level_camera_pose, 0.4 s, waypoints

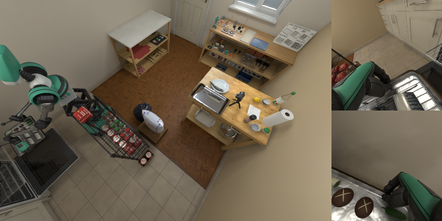R -1740 1319 474, -25 96 -11, -75 -12 66, 0, tips 15 40 124, 21 52 126, 5 53 124, -13 53 122, -28 53 110. L -1486 1320 125, -17 97 -15, -75 -3 66, 0, tips 15 -40 124, 21 -52 125, 5 -52 123, -13 -52 121, -28 -50 109. Base. Camera 2077, 2 90 43, 100 -2 0
R065830368475596489425488566000t500500500i500500500m500500500r500500500l500500500 L128830281483597485425497566000t500500500i500500500m500500500r500500500l500500500 B500500500

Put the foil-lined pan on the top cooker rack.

R065855369474596489426488566001t502533483i498480490m500493496r501495498l502494498 L129855282484597484425498566000t505465480i499512495m500511494r501504498l503505498
